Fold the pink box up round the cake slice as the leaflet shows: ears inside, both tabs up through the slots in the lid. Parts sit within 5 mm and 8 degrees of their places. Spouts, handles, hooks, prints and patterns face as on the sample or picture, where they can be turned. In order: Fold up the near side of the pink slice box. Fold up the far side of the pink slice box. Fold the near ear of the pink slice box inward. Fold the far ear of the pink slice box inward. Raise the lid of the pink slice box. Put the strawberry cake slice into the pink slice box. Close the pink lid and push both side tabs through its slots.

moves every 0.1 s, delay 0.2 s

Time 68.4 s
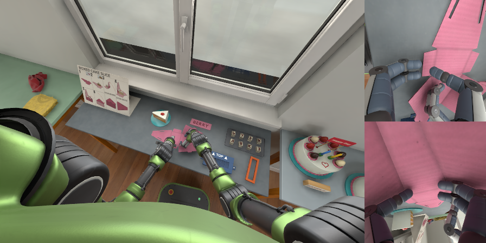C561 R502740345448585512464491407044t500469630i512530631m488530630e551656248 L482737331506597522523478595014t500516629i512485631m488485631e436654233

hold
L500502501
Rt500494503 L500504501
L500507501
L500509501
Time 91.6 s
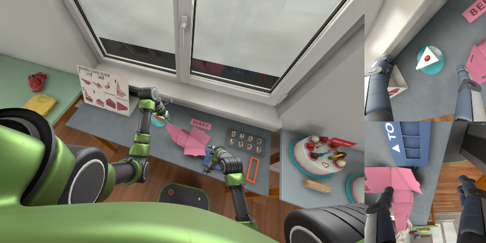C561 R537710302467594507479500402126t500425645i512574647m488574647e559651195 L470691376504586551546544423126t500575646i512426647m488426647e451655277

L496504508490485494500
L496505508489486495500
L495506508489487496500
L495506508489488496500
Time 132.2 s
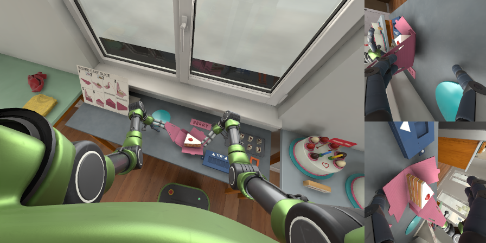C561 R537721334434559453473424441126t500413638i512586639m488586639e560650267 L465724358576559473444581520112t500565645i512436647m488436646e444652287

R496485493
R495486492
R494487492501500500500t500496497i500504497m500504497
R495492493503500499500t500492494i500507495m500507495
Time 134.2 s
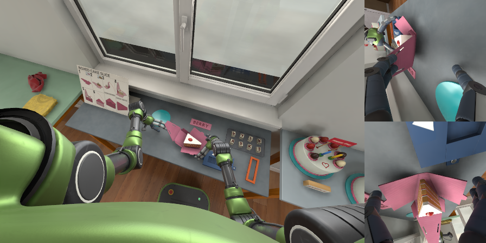C561 R533734329455588515455492411126t500406633i512592635m488592634e557658224 L465724358576559473444581520112t500565645i512436647m488436646e444652287

hold
R500500499
hold
hold
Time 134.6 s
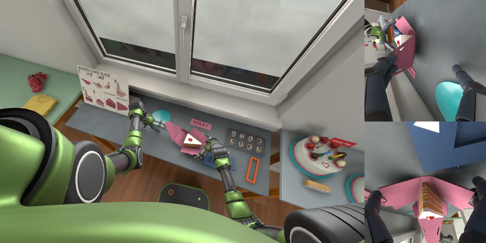C561 R533736330457587522454500411126t500406633i512592635m488592634e557657221 L465724358576559473444581520112t500565645i512436647m488436646e444652287

R501500499498500500500 L501499501500502500500
R502501498496499501500t500504503i500496503m500496503 L501498503500503499500
R503502498493499502500t500511508i500489508m500489508 L503498508499506498500
R504502497492499503500t500503502i500497502m500497502 L504497511499508498500
R504501497493499503500t500501500i500497502m500497502 L504497511499509498500
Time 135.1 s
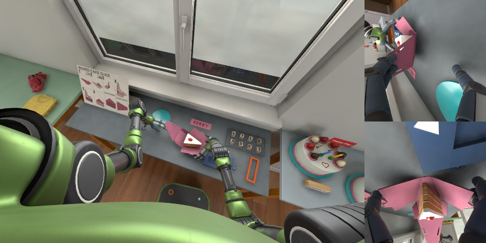C561 R534736330456588520455497411126t500408634i512591636m488591636e557657222 L465724359576559471445581521112t500565645i512436647m488436646e444651289

R503500497t500504502i500498501m500498501 L503497508499507498500
R501497497499500501500t500508505i500495503m500495503 L502497504
R500494497502501500500 L502497501500502499500
R499493496503502500500 L504496497
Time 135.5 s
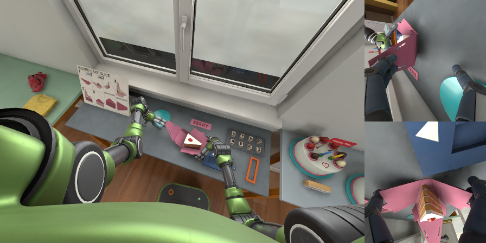C561 R535736329453588513456489411126t500411636i512586639m488587638e557657224 L467723362574556463450583524112t500565645i512436647m488436646e443647297

R498493498504502500500i500497502m500495503 L508494495
R498493498504502500500i500497501 L516490491
R498493498505502500500t500504502i500497501m500496502 L523486488
R498492498505502499500i500497501m500497502 L527483486
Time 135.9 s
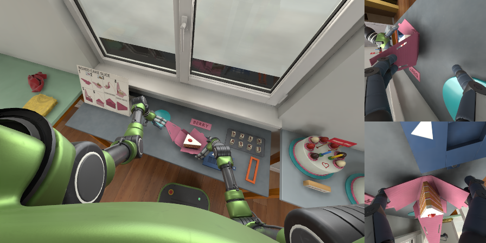C561 R534734328454587517454493412126t500417640i512582642m488583641e557657222 L468722362574556463450583525112t500565645i512436647m488436646e444647298

R498492498505502499500t500504502m500497501 L528483484
R498493497503502499500t500503501i500498501m500497501 L529486484
R498495498503502499500t500504502i500497502m500496502 L530489484
R498496499t500504502i500497502 L530492485
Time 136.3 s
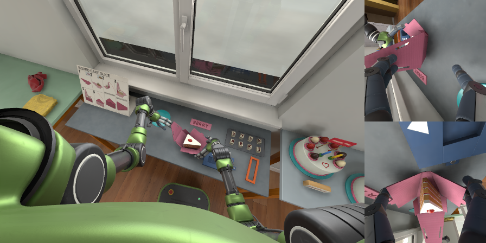C561 R533732328455587523452498412126t500420642i512579643m488580643e557657218 L477717357574556463450583525112t500565645i512436647m488436646e447651290

Rt500509505i500492505m500492505 L528494485
Rt500506504i500494504m500493504 L522496488
R500500499t500505503i500494503m500493504 L515498491
Rt500503501i500497501 L508498495
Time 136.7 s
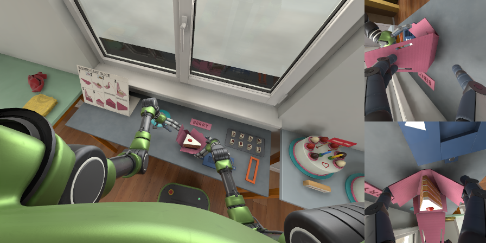C561 R533731328456586525450500413126t500425645i512575646m488577645e558657217 L487714352574556463450583525112t500565645i512436647m488436646e450653284

Rt500502501i500499500m500497501
Ri500501500m500498501 L501499499
Rt500501501
Rm500499501
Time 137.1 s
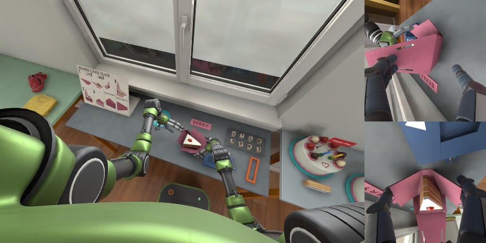C561 R533730328456586525450500413126t500425645i512571647m488574646e558657217 L490714351574556463450583525112t500565645i512436647m488436646e451654282

Ri500501500
hold
Rt500503501i500499500m500497501
Rt500507502i500496501m500495501
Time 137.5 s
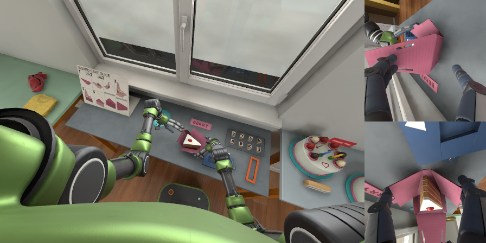C561 R533731328456586525450500413126t500424645i512573647m488576646e558657217 L490714351574556462450583525112t500565645i512436647m488436646e451654282

R500500499500501500500t500511504i500492502m500492503
R500500498500502500500t500513504i500492502m500491503 L500500498500501500500
R500501497500503500500t500512504i500493502 L500500498500502500500
R499501497m500492502 L500499498500503500500
R499501497499502500500t500508502i500497501m500493502
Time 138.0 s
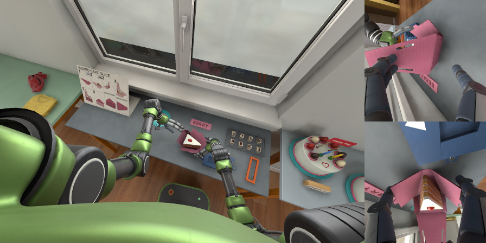C561 R533730328456586526449500414124t500429647i512567649m488572647e558657216 L490714351574556462450583525112t500565645i512436647m488436646e451653282

R499501497 L500499499500502500500
R499501497i500498500
R499500498t500506501m500495501
R499499498
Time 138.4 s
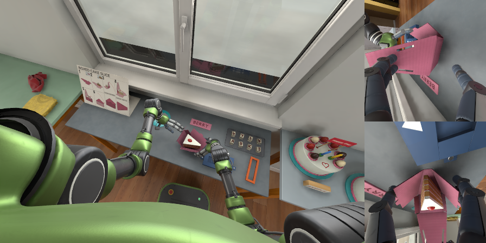C561 R533730328457586527447500415114t500434648i512563650m488568648e558657216 L490714350573556460451583526112t500565645i512436647m488436646e451653283

Ri500499500
R499499498t500505501m500497501
Rt500505501i500499500
R499499498m500497500 L501500498
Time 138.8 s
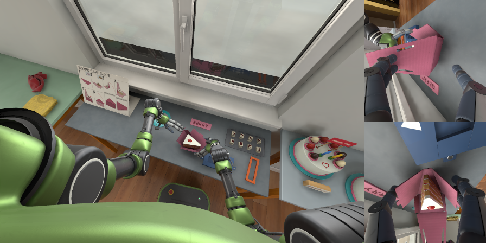C561 R533730328457586527447500415109t500436648i512561650m488565649e558656216 L490714350573556460451583527112t500565645i512436647m488436646e451653283

R499499498 L506501496
R499499498500500500500t500504500i500499499m500497500 L512502492500500499500
R499498498t500504500 L518503489499500498500
Rt500504500i500498499m500498500 L523503486499500497500
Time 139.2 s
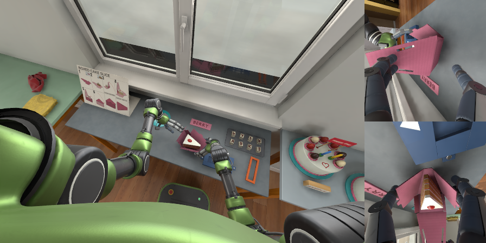C561 R533729327457587526447500415106t500438649i512560650m488563649e558656215 L491714350573556460451583527112t500565645i512436647m488436646e451653283

R499498499t500505500i500498500m500496500 L525504485
R499498499i500498500m500496500 L525504485
R499497499t500504500i500498500m500496500 L523502486501500502500
Rt500504500i500497500m500496500 L521501488504500507500
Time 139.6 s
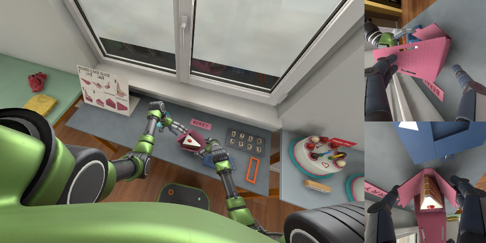C561 R532729327457587526447500415101t500441648i512558649m488561649e558656215 L498715346574553459453585526112t500565645i512436647m488436646e452654280

R499497499t500504500 L519499489506500512500
R499497498t500504500i500497500m500496500 L517499489508500515500
Rt500504499i500497499 L516499490509500517500
Rt500504499i500497499m500496499 L515500490510500517500
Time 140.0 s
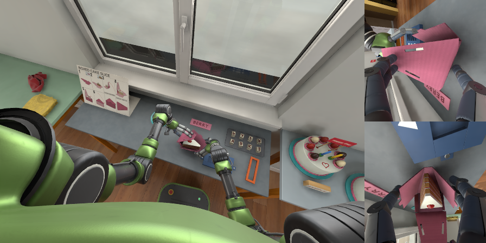C561 R532729327457587526447500415094t500445648i512556649m488557649e558656215 L505716342570559461448580529112t500565645i512436647m488436646e454655276

Rt500504499i500497499m500495499 L516500491510500517500
Rt500505499i500496499m500493499 L516501491510500517500
Rt500506499i500494499m500492499 L515502491509500516500t500499500
Rt500507499i500493499m500492499 L514502491509500515500
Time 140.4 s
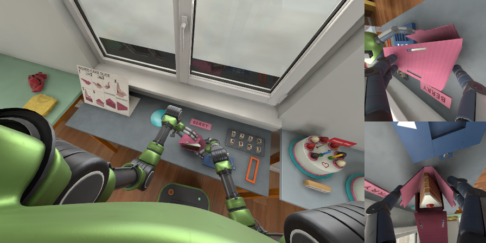C561 R532728327457586526447500415087t500449647i512552648m488554648e558656215 L510716339556576469433564537113t500566645i512436647m488436646e456656271

Rt500509499i500492499m500491499 L511502493507500512500
R499499499t500510498i500491499m500489499 L508502495505500509500
Rt500511498i500491499m500488499 L504501497
Rt500511498i500490499m500487499
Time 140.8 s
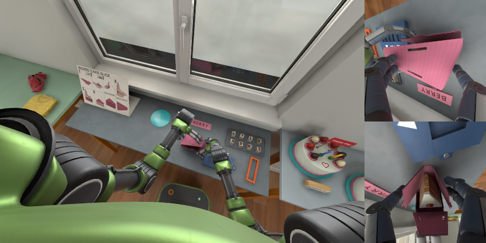C561 R532728327457586526447500415073t500455646i512545647m488547647e558656215 L515718337541588477423547543112t500565645i512436647m488436646e458656269

Rt500511499i500490499m500487499 Lt500499501
Rt500510499i500491499m500488499
Rt500509499i500492499m500488498
Rt500509499i500493499m500489498 Lt500500499
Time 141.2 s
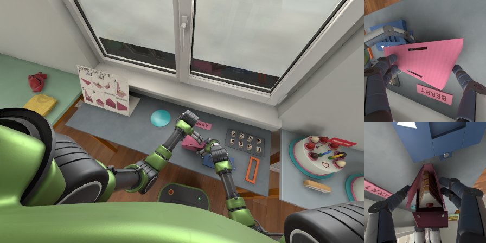C561 R532728327457586526447500415052t500466644i512534646m488537646e558656215 L516718336537590479421543544112t500565645i512436647m488436646e459656270

Rt500508499i500494500m500489498 Lt500500499
Rt500507499i500494500m500489499
Rt500506499i500495500m500489498
Rt500506500i500495500m500491499
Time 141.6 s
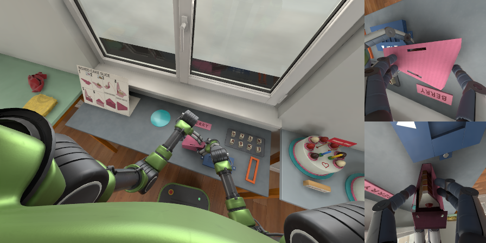C561 R532728327457587526447500415036t500474644i512526645m488529645e558656215 L516718336537590479421543544112t500565645i512436647m488436646e459656270

hold
Rt500506499i500497499m500492498
Rt500505499i500497499
Rt500507498i500495499m500490498
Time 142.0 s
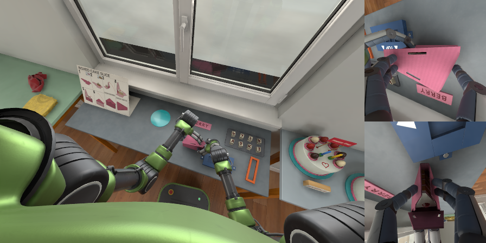C561 R532728327457586526447500415028t500478644i512521645m488524645e558656215 L516718336537590479421543544112t500565645i512436647m488436646e459656270

hold
Rm500490498
Rt500507498m500490497
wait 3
R499499500
hold
hold
L501500499501502501500
L502500499501504502500
L505501500502508503500
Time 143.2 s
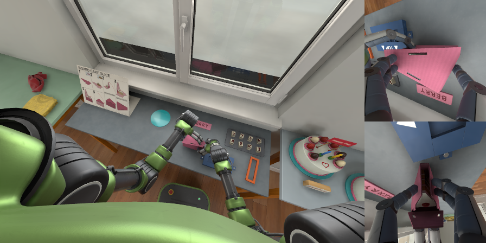C561 R532728327457586526447500415026t500478644i512520645m488524646e558656215 L516718336537590479421543544112t500565645i512436647m488436646e459656270

R500500500t500506499i500498500 L506502500503510505500t500500501
Rt500504499i500499500m500493498 L507504499505509508500
Rt500505499i500498500m500492498 L506506498508506511500
Rt500506499i500497500m500491498 L504507497509503511500t500498501
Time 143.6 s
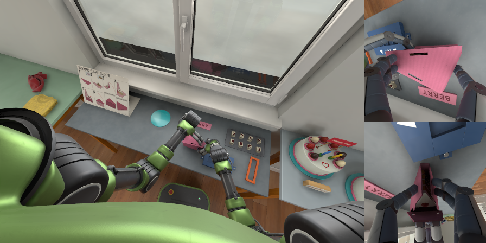C561 R532728327457586526447500415027t500478644i512521646m488523646e559656215 L517719336531593478423538552113t500566645i512436647m488436646e460656271

Rt500505499i500498500m500492498 L503507497509501511500t500497501
Rt500506499i500497500m500491498 L502505498507500509500
Rt500507498i500496499m500490497 L502504498505500507500t500497501
Rt500504499i500498500m500492498 L501503499503500504500
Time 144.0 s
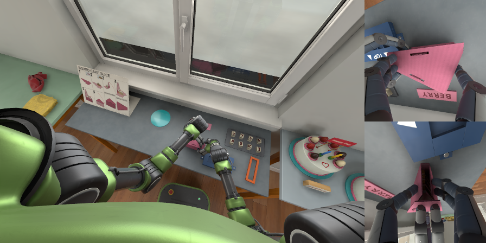C561 R532728327457586527447500415027t500478644i512521646m488524646e558656215 L519721336518598487421522558114t500567645i512436647m488436646e463655271

Rt500505499m500491498 L501502499502500502500t500497501
Rt500506498i500497499m500490497 Lt500496500
Rt500507498i500496499m500489497
hold
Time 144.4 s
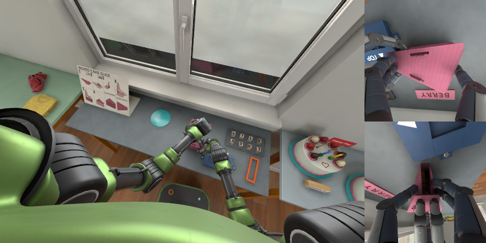C561 R532728327457587527447500415027t500478644i512521646m488523646e559656215 L519722336513599491421516559113t500566646i512435646m488436646e465655271

hold
Lt500497501m500501501
Rt500506499i500497500m500492498
Rt500502500i500499500m500497500
Rt500499500i500501500m500501500 Li500502500
Rt500498500i500502500m500502500 Lt500496501m500502500
Rt500497500i500504500m500503500
Rt500496500i500505500m500504500 Li500502501
Rt500486500i500514500m500512500
Rt500481500i500519500m500517500 Lm500502501
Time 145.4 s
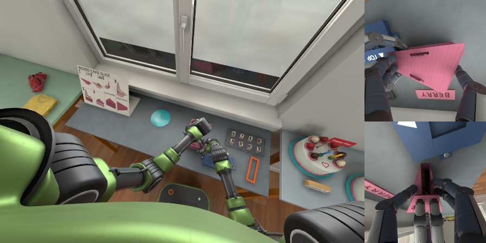C561 R532728327457586526447500415031t500476645i512523647m488525646e558656215 L519722336513599491421516559113t500566645i512435646m488435646e465655271

Rt500484501i500516500m500514500
hold
Li500503501m500503501
Rt500499500
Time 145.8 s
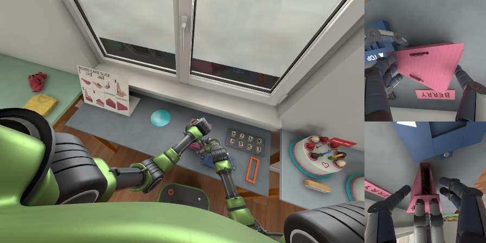C561 R532728327457586526447500415063t500459645i512539647m488539646e559656215 L519722336513599491421516559113t500565645i512435646m488435646e465655271

Lt500496502
hold
Li500504502m500503501
R500499499 L499499499t500496501
R501498498500501499500 L497496500
R506495493499504498500 L494491502500501501500i500504501
R512492487498506497500 L491486503499502500500
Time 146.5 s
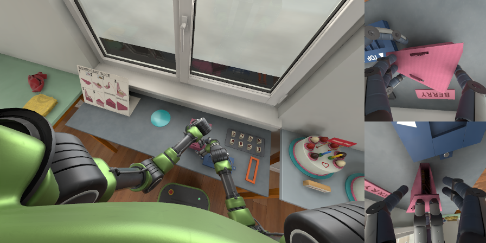C561 R532728327457586526447500415069t500456646i512543647m488542646e559656215 L519722336513599491421516559113t500565646i512435647m488436647e465655271

R517488482497508497500 L487479504497505497500t500500499i500500499m500499499
R518486480497509496500 L483475503495509495500t500503499i500498499
R516483479497509495500 L480471503494512493500i500497499
R512480477496508494500 L479470503493515492500
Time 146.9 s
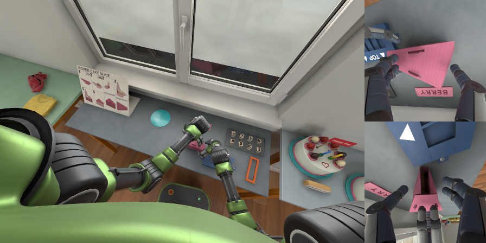C561 R535726323461588527442500418069t500456646i512543647m488542646e559656211 L516718337514598489422517560106t500562647i512439648m488438647e463655270

R506475474494505493500 L479470503492515492500
R500470472493503492500 L480472503492514493500
R496467470492501491500 L484478502494511494500
R494468470493501491500 L489484501496508496500
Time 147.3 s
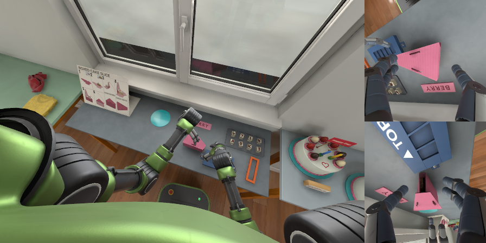C561 R540719316470592526435500424069t500456646i512543647m488542646e561654204 L510708338520596478435529570111t500565646i512436647m488437646e459656269

R494474476494500493500 L494492500
R495481482495500495500
hold
R498495496
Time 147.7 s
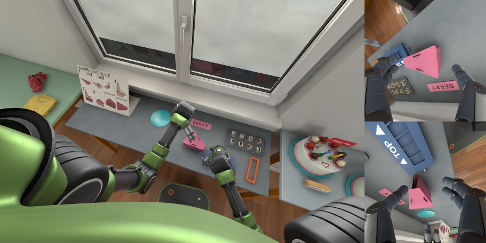C561 R539709306480596519434501425069t500456646i512543647m488542646e566652201 L505701339522593470445537575111t500565646i512436647m488436646e458656270

hold
hold
hold
hold
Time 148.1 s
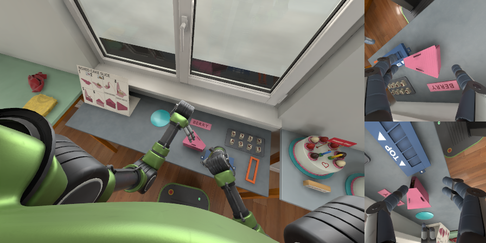C561 R538706304482597516434500425069t500456646i512543647m488542646e567652201 L505701339522593470445537575111t500565646i512436647m488436646e458656270

R500500499
hold
hold
hold
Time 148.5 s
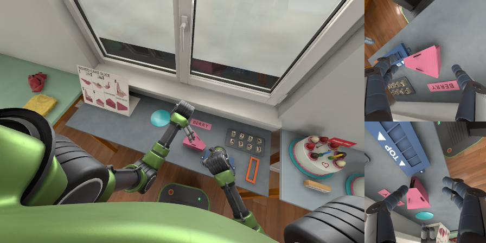C561 R538706304482597516434500425069t500456646i512543647m488542646e567652201 L505701339522593470445537575111t500565646i512436647m488436646e458656270

hold
hold
hold
hold
